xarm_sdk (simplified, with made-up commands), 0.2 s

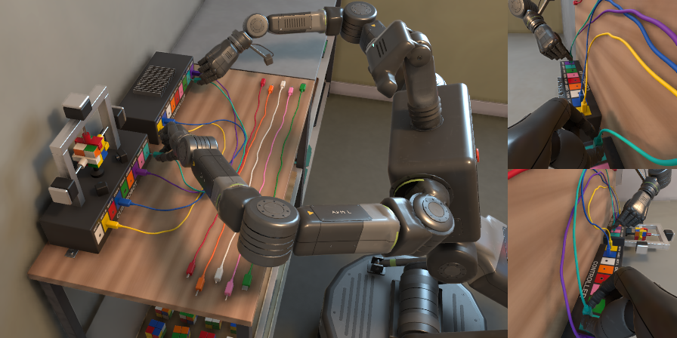R 722 -286 46, 76 0 -65, 2 100 2, 1, tips 15 36 124, 16 59 125, 7 45 63, -10 42 56, -22 42 50. L 721 50 47, 77 -1 -64, -1 100 -2, 2, tips 15 -35 124, 17 -58 126, 7 -45 63, -10 -43 56, -22 -42 51. Base. Camera 275 922 930, 16 -69 -70, -97 -23 0
right.set_servo_cartesian([721.6, -286.2, 46.1, 178.1, 49.5, 177.5])
right.set_gripper_position(12)
right.move_thumb(15.0, 35.7, 124.4)
right.move_index(16.0, 58.8, 125.1)
right.move_middle(6.9, 45.4, 63.2)
right.move_ring(-10.4, 42.5, 56.0)
right.move_little(-21.9, 42.0, 50.5)
left.set_servo_cartesian([721.0, 50.4, 46.8, -177.8, 50.5, -177.9])
left.set_gripper_position(14)
left.move_thumb(15.4, -35.1, 124.1)
left.move_index(16.6, -57.9, 125.5)
left.move_middle(6.6, -45.4, 62.7)
left.move_ring(-10.4, -42.9, 55.7)
left.move_little(-22.1, -41.9, 50.5)
base.move(0.0, 0.0, 0.0)

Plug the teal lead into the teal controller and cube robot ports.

right.set_servo_cartesian([726.7, -286.6, 46.5, 178.0, 49.4, 176.9])
right.set_gripper_position(0)
right.move_thumb(16.0, 47.3, 120.3)
right.move_index(17.7, 47.9, 121.3)
right.move_middle(6.9, 45.4, 63.1)
right.move_ring(-10.6, 42.7, 55.8)
right.move_little(-21.5, 42.0, 50.4)
left.set_servo_cartesian([726.4, 50.4, 47.6, -177.9, 50.5, -178.0])
left.set_gripper_position(0)
left.move_thumb(16.9, -47.2, 120.5)
left.move_index(18.0, -46.7, 121.4)
left.move_ring(-10.6, -43.2, 55.6)
left.move_little(-21.4, -41.1, 50.9)
base.move(0.1, 0.0, 0.0)
